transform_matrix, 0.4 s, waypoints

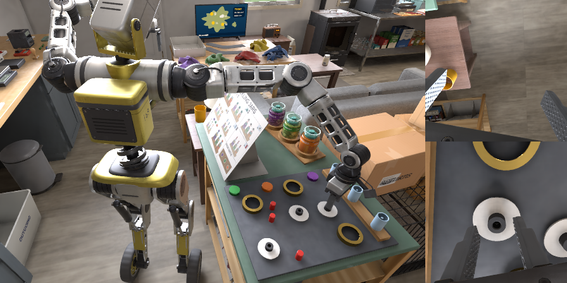R -79 -700 845, 0 0 -100, -71 71 0, 40. L 478 86 1156, 0 0 -100, 0 100 0, 110. Base. Camera -659 -343 1530, 78 8 -62, 11 -99 1
right matrix: -0.708 -0.706 -0.002 -0.079 -0.706 0.708 -0.002 -0.700 0.003 0.000 -1.000 0.845; gripper: 0.040
left matrix: -1.000 -0.001 0.001 0.478 -0.001 1.000 0.000 0.086 -0.001 0.000 -1.000 1.156; gripper: 0.110
base: 0.000 0.000 0.000

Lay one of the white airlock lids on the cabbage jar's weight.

right matrix: -0.709 -0.706 -0.002 -0.074 -0.706 0.709 -0.002 -0.695 0.003 0.000 -1.000 0.812
